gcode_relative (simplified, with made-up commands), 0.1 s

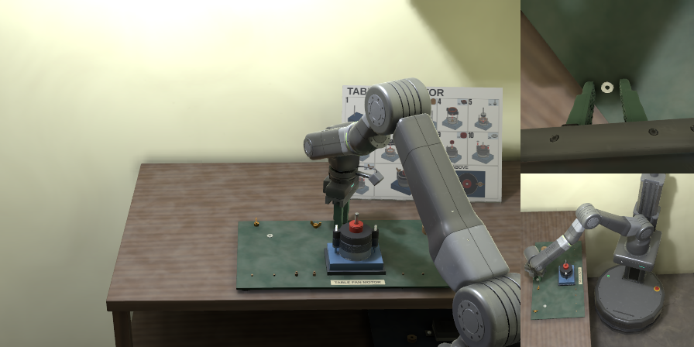R 475 -500 876, 0 0 -100, 9 100 0, 29. Camera 20 1298 1965, 31 -83 -46, -94 -35 0

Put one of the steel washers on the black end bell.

G91 G1 X0.0 Y0.0 Z0.0 A0.0 B0.0 C0.0 S8.8
